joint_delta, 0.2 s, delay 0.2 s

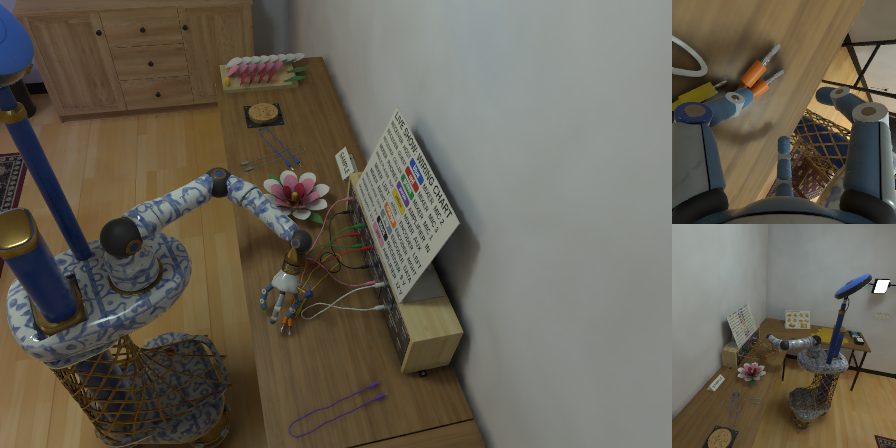R joints -22 90 -77 93 54 74 129, 398 -264 43, -51 -29 -81, -86 25 45, 79, tips 0 -47 146, 42 24 147, -41 24 147. Torso joints 585. Base. Camera 49 -1073 1430, 38 56 -74, 86 -51 5

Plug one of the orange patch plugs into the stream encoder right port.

R498497499504498499499501t500499500i501501500m499501500 B500500500
